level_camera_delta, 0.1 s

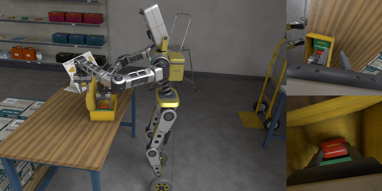R -289 899 1463, 0 100 -1, 100 0 2, 72. L -373 657 1263, 0 100 9, -100 0 -2, 35. Base. Camera 1723, 1 48 88, 100 -3 0

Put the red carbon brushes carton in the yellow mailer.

R499506501500500500499 L500500500 B500500500
